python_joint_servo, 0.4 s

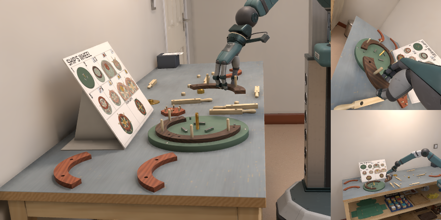R joints 43 45 77 21 -3, 580 -468 112, -2 -2 -100, 76 -65 0, 29, tips 15 23 124, 24 67 126, 6 67 125. Torso joints 597. Base. Camera 2044 -405 417, -95 -18 -25, -17 98 -7
arm.servo_j([0.750, 0.783, 1.342, 0.371, -0.054])
arm.gripper.move(0.029)
arm.move_thumb(0.015, 0.023, 0.124)
arm.move_index(0.024, 0.067, 0.126)
arm.move_middle(0.006, 0.067, 0.125)
torso.move(0.597)
base.move(0.000, 0.000, 0.000)

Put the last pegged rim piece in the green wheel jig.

arm.servo_j([0.753, 0.780, 1.346, 0.370, -0.056])
arm.gripper.move(0.014)
arm.move_thumb(0.017, 0.047, 0.118)
arm.move_index(0.022, 0.056, 0.122)
arm.move_middle(0.006, 0.055, 0.120)
base.move(0.098, 0.002, 0.048)
